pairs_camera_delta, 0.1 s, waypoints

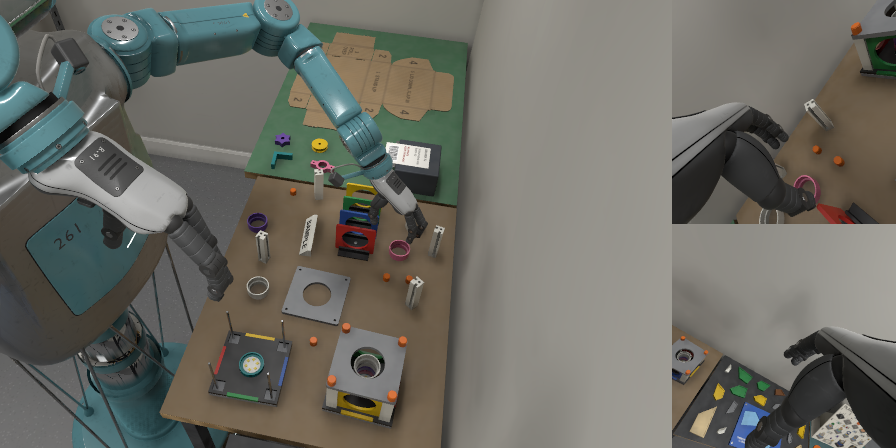R -159 32 499, -3 65 76, 92 31 -23, 96, tips 15 -12 123, 21 106 124, 4 106 125. L 120 9 1135, -4 65 76, -86 -41 31, 71, tips 15 -3 124, 22 -89 126, 4 -90 125. Base. Camera 997, 3 -65 -76

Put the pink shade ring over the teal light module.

R: position x=+0 y=+0 z=+0 rotation rx=+0.0 ry=+0.0 rz=+0.1 | L: position x=+28 y=+14 z=+60 rotation rx=+0.1 ry=-0.9 rz=-1.9 grip=-1 thumb thumb_x=+0 thumb_y=+0 thumb_z=+0 index index_x=+0 index_y=+0 index_z=+0 middle middle_x=+0 middle_y=+0 middle_z=+0 | base forward=+0 left=+0 turn_left=+0.0
